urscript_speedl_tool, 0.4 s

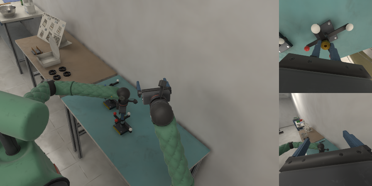R 97 577 760, -13 7 99, 98 -11 14, 110. L -37 1115 1055, 0 100 0, -3 0 -100, 28. Base. Camera 2125, 5 64 76, 100 -7 0

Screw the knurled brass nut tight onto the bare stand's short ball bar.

speedl(in_tool([0.000, 0.000, 0.000, 0.00, 0.00, 0.00]), a=5) # right
rq_move(0) # right
speedl(in_tool([0.000, 0.000, 0.001, 0.00, 0.00, 2.07]), a=5) # left
rq_move(255) # left
set_base([0.000, 0.000, 0.000])
